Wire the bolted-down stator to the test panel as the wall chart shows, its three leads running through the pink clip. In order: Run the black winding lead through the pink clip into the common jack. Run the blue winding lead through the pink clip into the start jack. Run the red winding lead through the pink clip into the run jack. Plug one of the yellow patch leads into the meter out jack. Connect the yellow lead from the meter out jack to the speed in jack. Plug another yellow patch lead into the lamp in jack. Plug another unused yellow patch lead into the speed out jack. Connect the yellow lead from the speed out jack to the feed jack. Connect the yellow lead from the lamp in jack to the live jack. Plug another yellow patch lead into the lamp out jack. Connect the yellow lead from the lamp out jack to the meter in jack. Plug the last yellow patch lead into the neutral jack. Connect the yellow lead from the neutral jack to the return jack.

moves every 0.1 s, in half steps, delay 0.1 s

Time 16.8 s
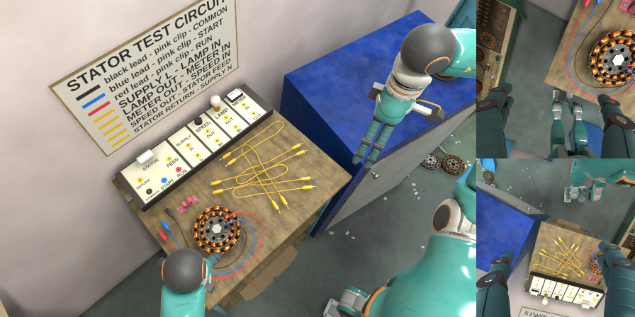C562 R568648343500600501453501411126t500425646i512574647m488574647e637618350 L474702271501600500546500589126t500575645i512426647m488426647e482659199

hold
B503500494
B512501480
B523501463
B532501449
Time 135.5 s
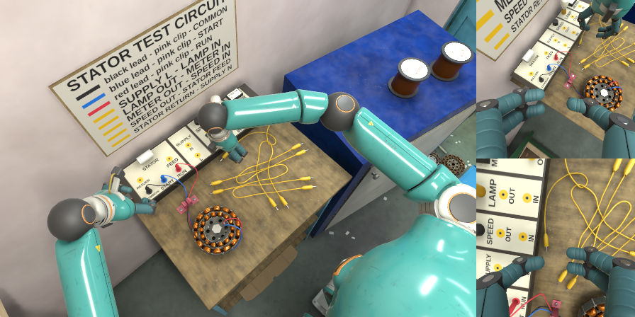C562 R484714368506599514578504437029t500476629i512522631m488522631e555661365 L435682319514586549594504467029t500524630i512477631m488478631e454659226

R496538498475518506500
R498532499487510505500
R500524500495504502500
hold
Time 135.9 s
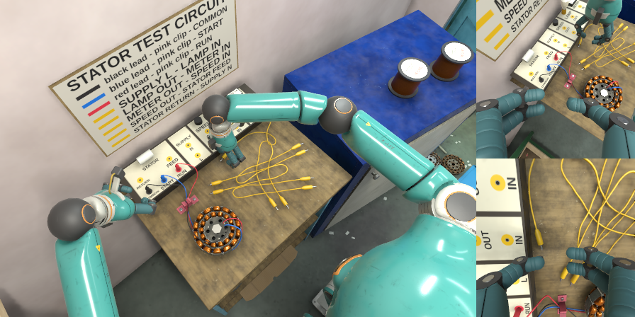C562 R483721368503600497570496429029t500476629i512522631m488522631e556668368 L435683319514586549594504467029t500524630i512477631m488478631e454659226

R500504500
hold
hold
R499496493500506500500t500496500i500504500m500504500
R498492486498514499500t500489502i500513504m500513504e497488496
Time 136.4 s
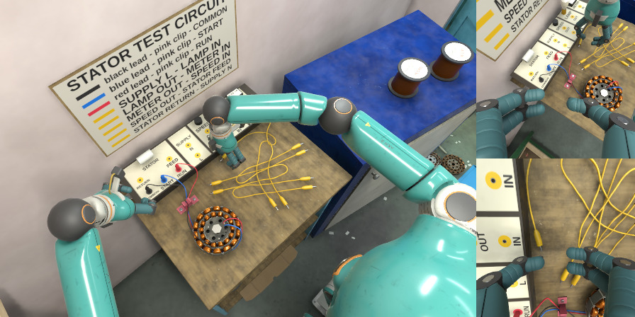C562 R483722368503600497570495429029t500476629i512522631m488522631e556669368 L435683319514586549594504467029t500524630i512477631m488478631e454659226

R496488480499518497500t500486509i500521515m500521515
R496490480499518497500t500482516i500517515m500517515
R496504485498516499500
R495520491498514499500i500503503m500503503
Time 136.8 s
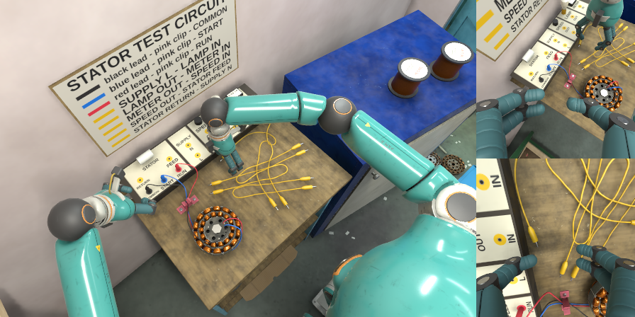C562 R483720364504600495561494421062t500462638i512541643m488541643e555667367 L435683319514586549594504467029t500524630i512477631m488478631e454659226

R494528495500514500500t500498502
R495530497500512500500
R496530500500508500500
R498528499500504500500
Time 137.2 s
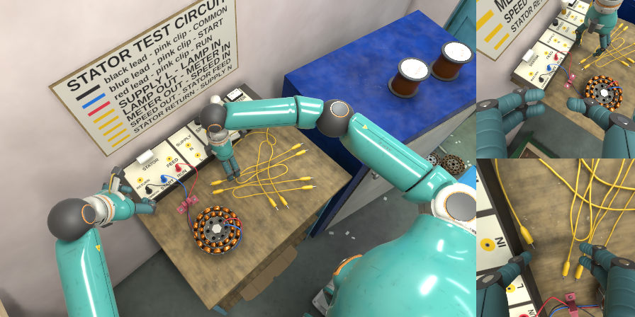C562 R482725362503600494552493415072t500454646i512544646m488544646e554670366 L435683319514586549594504467029t500524630i512477631m488478631e454659226

R501518498
R505512498
R511506496
R514502493498500499500t500498500
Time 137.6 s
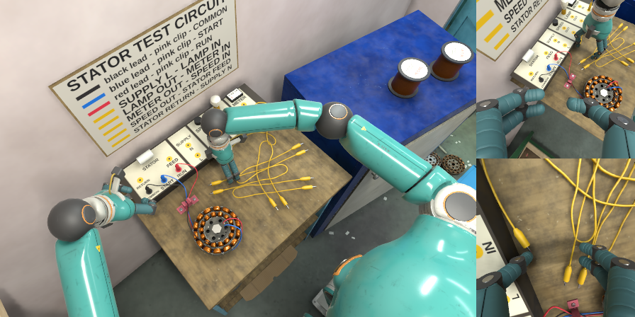C562 R482729362503600494551494414072t500455646i512544646m488544646e555672368 L435683319514586549594504467029t500524630i512477631m488478631e454659226

R512498499t500499500
R505498509498500499500
R504500520
R508500521498500499500
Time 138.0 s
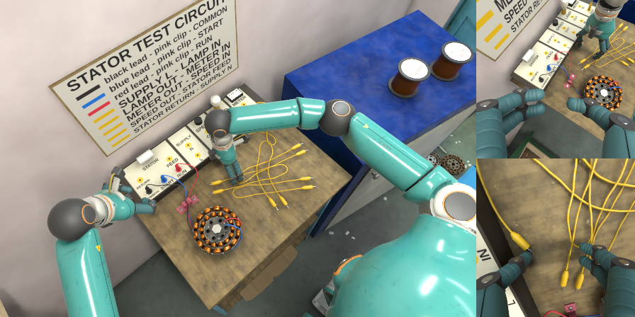C562 R484729362504600494551493414073t500454646i512544646m488544646e557672369 L435682319514586549594504467029t500524630i512477631m488478631e454659226

R516500517496496498500
R523498509496492498500
R525498499495486496500
R527496495495480496500
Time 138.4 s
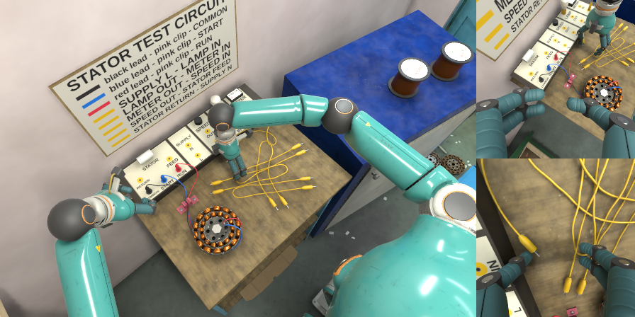C562 R487729365505600492553490416072t500455646i512544646m488544646e559672371 L435683319514586549594504467029t500524630i512477631m488478631e454659226

R521494497496472498500e511492510
R513492504499464502500e510486507
R505490513504456506500
R499490520506450510500
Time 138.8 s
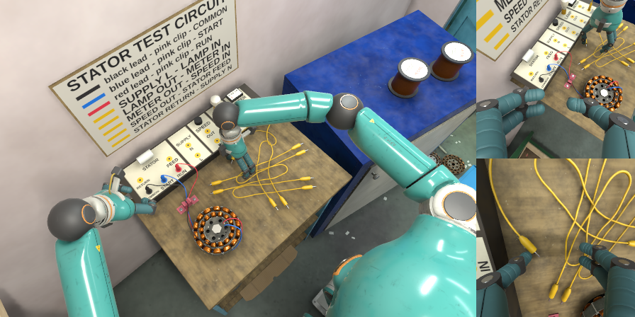C562 R492728365508599491569488429073t500454646i512544646m488544646e562671373 L435682319514586549594504467029t500524630i512477631m488478631e454659226

R497492521509452513500
R496494518509460513500
R497498510505476507500
R499500502501492503500
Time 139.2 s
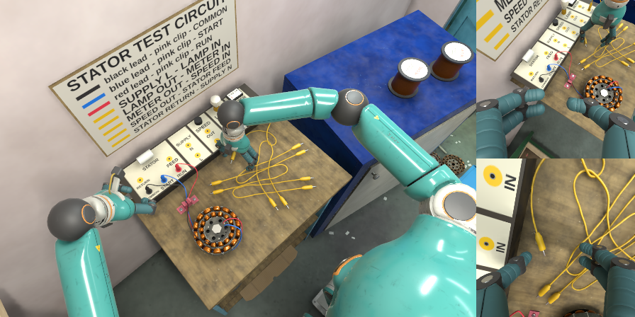C562 R491726369501600499590499456073t500454646i512544646m488544646e565670376 L435683319514586549594504467029t500524630i512477631m488478631e454659226

hold
hold
R508500511497502492500
R513504519493504486500
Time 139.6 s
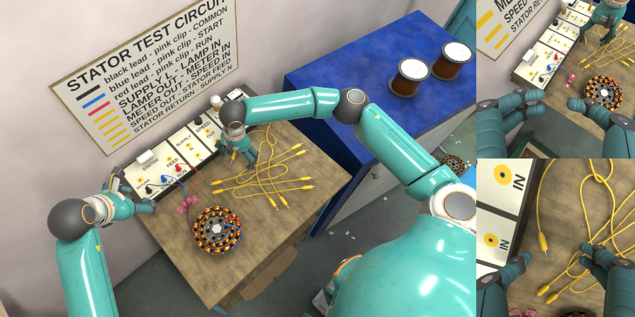C562 R491726370499600500591500460073t500454646i512544646m488544646e566670376 L435683319514586549594504467029t500524630i512477631m488478631e454659226

R508510520492504485500
R507514514493502486500
R506512505496500489500
R509506500498500495500
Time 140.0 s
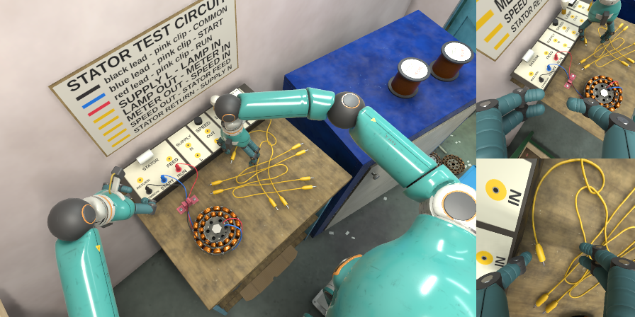C562 R494728373511599494590488458072t500455646i512544646m488544646e562672373 L435683319514586549594504467029t500524630i512477631m488478631e454659226

R515504496499500497500
R521500492499500497500
R521498492497500496500
R519498493499500497500
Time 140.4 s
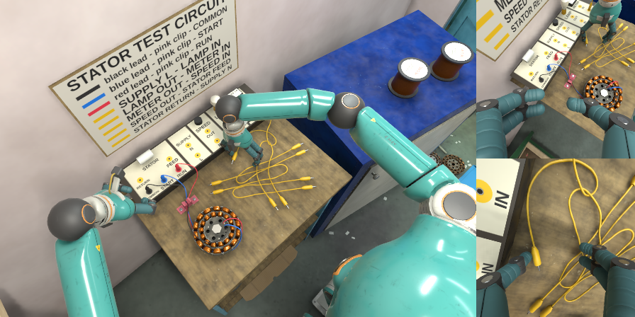C562 R497729372513599494590485458073t500454646i512544646m488544646e564672375 L435683319514586549594504467029t500524630i512477631m488478631e454659226

R505494498501498503500
R493490505505496509500
R487490509508492520500
R486492511510490525500e533486520
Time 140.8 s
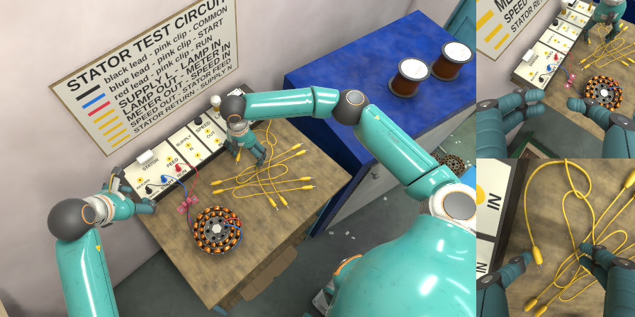C562 R498727372511599495591488459073t500454646i512544646m488544646e566671376 L435683319514586549594504467029t500524630i512477631m488478631e454659226

R492494507506492516500
R496496503
hold
hold
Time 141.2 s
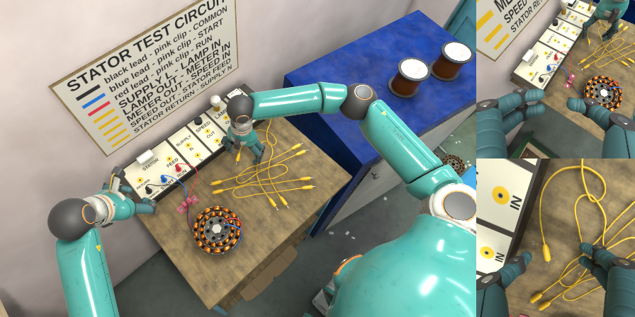C562 R496726374500600500593500464073t500454646i512544646m488544646e571669379 L435682319514586549594504467029t500524630i512477631m488478631e454659226

R493506501499488506500t500504496i500496494m500495494
R487510505498478513500t500508491i500488484m500488484
R488512506499480511500t500511486i500488485m500488485
R494508504499488506500t500511487i500489490m500490490
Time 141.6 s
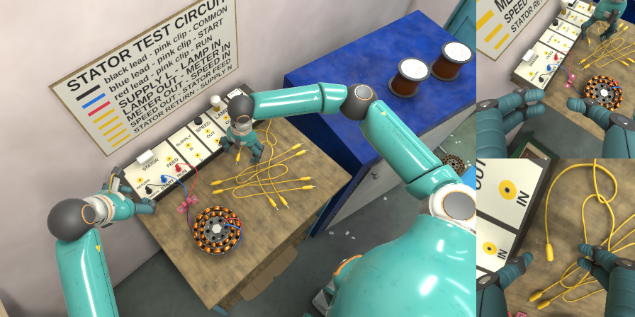C562 R494727374495600499596504472062t500458642i512538641m488538640e571671380 L435683319514586549594504467029t500524630i512477631m488478631e454659226

R497508501498492504500t500508492i500490497m500490497
R497508501500494504500t500505496i500489499m500488499
R497508501500494504500t500503499i500489500m500489500
R497508501499494502500t500505500i500495500m500495500
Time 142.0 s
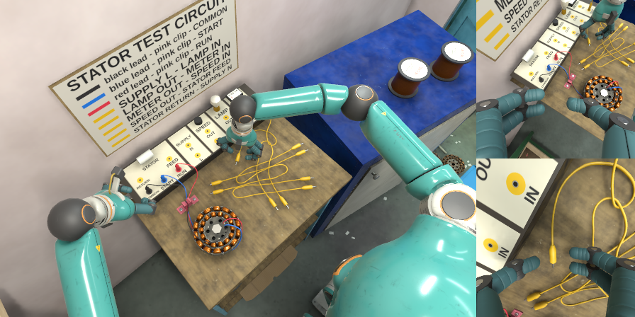C562 R493729375492600498598508479037t500470629i512524631m488524631e573672380 L435683319514586549594504467029t500524630i512477631m488478631e454659226

R497508501499492502500t500507501i500496500m500496500
R496508500500492504500
R497508501500492504500t500504500
R497508501498494504500t500504500i500499500
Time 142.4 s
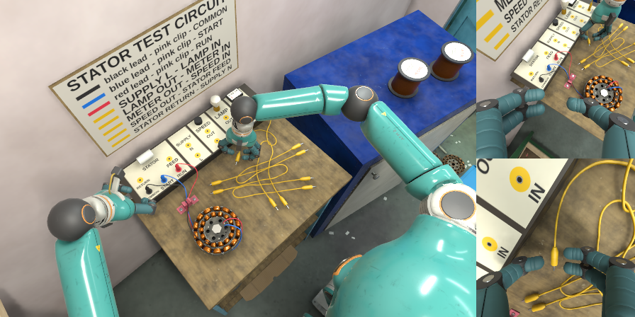C562 R492731375489599498598510485024t500476630i512518631m488518631e573673381 L435683319514586549594504467029t500524630i512477631m488478631e454659226

R497508501499496502500t500504500
R497508501499496502500t500501499i500498499m500498499
R497510501t500505497i500495498m500495498
R499508502t500502499i500498500m500499500
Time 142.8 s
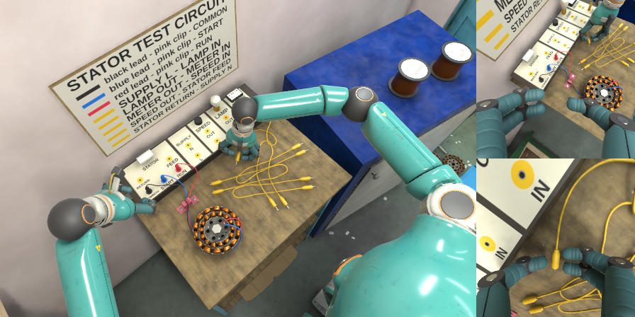C562 R491733375488599497599512489019t500480630i512517631m488517630e574675381 L435683319514586549594504467029t500524630i512477631m488478631e454659226

R500508500t500501501i500501501m500502501
R498508499
hold
hold
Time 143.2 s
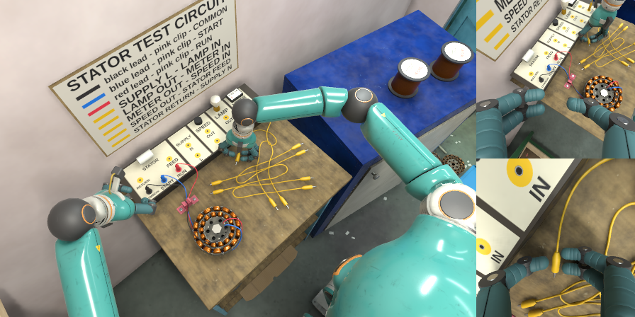C562 R491734375487599496599512489017t500482629i512516631m488516630e573676381 L435683319514586549594504467029t500524630i512477631m488478631e454659226

Ri500501500
hold
Rt500505500i500496500m500496500
Rm500495500
Rt500505500m500495500
Rt500504500i500495500m500495500
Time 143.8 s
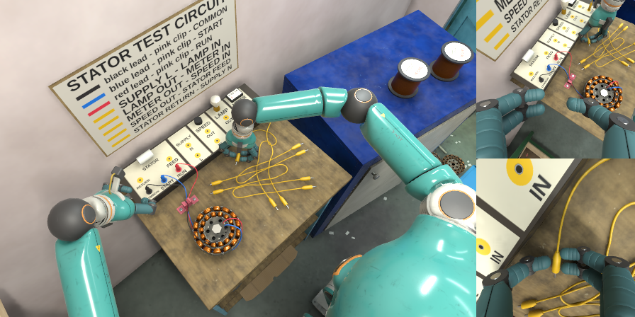C562 R491734375487599496599512489010t500486630i512513630m488514631e573676381 L435683319514586549594504467029t500524630i512477631m488478631e454659226

Rt500503500i500495500m500495500
Rt500499500m500495500
Rt500506495i500496497m500495497
Rt500513490i500491494m500491494
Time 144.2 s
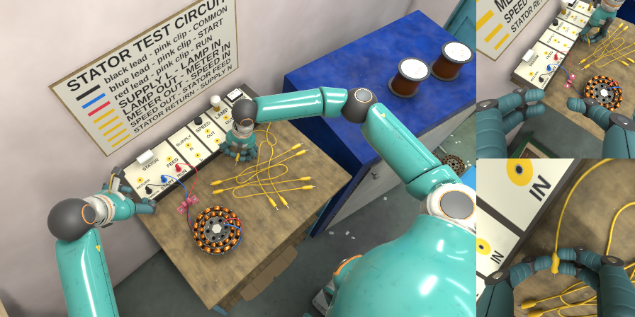C562 R491734375487599496599512489006t500486631i512510631m488509631e573676381 L435682319514586549594504467029t500524630i512477631m488478631e454659226

R499500502t500519485i500487491m500487490
R500496500t500517487m500487491
R500488500t500518487i500485491m500484490
R500474500
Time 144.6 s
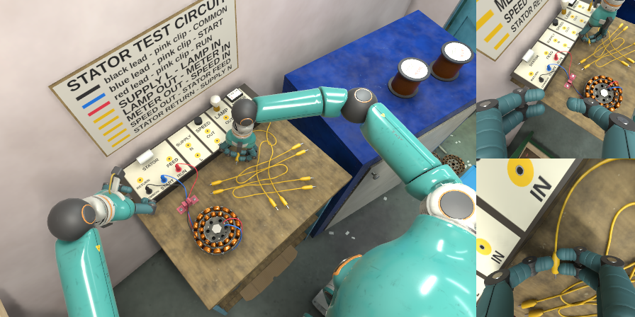C562 R491734375487599496599512489004t500489628i512509630m488510630e573676381 L435683319514586549594504467029t500524630i512477631m488478631e454659226

R500464500t500518487
R500466500
R500474500
R500486500
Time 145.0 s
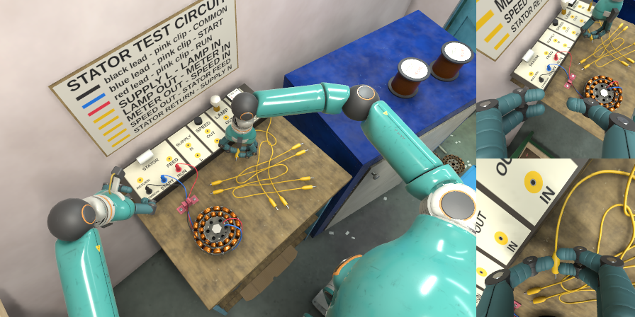C562 R491727375487599496599512489003t500489628i512509630m488510631e573673381 L435682319514586549594504467029t500524630i512477631m488478631e454659226

hold
hold
R500490496508496502500
R499480488517492506500e508474502
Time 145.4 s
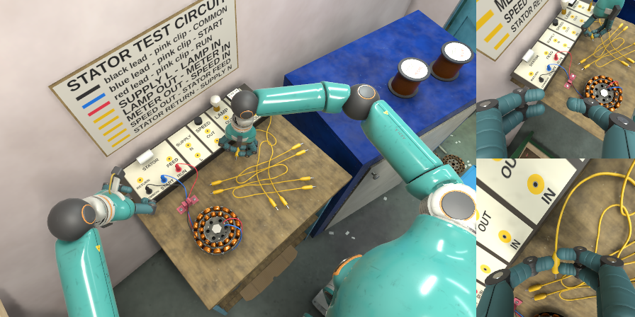C562 R491726375487599497599512489003t500489628i512509630m488510631e573672381 L435683319514586549594504467029t500524630i512477631m488478631e454659226

R500466478529488509500
R499456466539488512500
R494458453546494515500
R491464445549500519500
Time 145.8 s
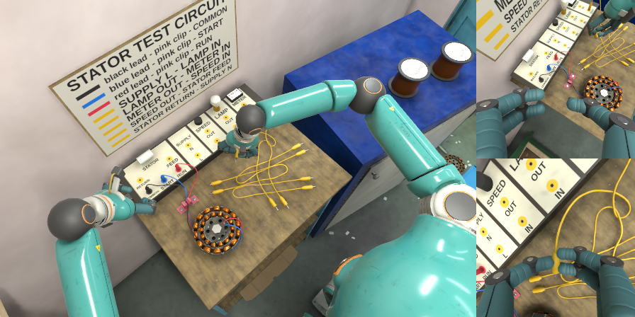C562 R491718370479596520598521501003t500489628i512509630m488510631e575665381 L435683319514586549594504467029t500524630i512477631m488478631e454659226

R485476439547510522500
R481488438544518528500
R476498444541522531500
R473502454540524532500
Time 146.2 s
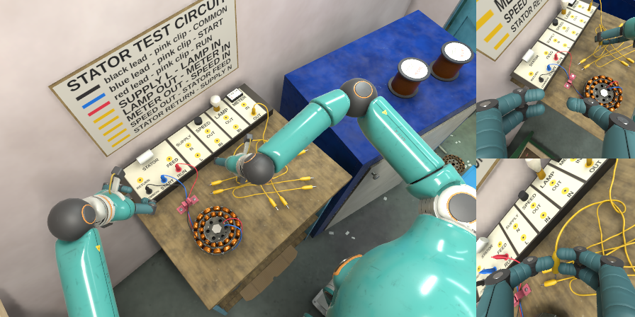C562 R487713357466578553592538503003t500489629i512509630m488510631e566660375 L435683319514586549594504467029t500524630i512477631m488478631e454659226

R472506471542518529500
R470506488544510523500
R471502510548502512500
R475498530549494499500
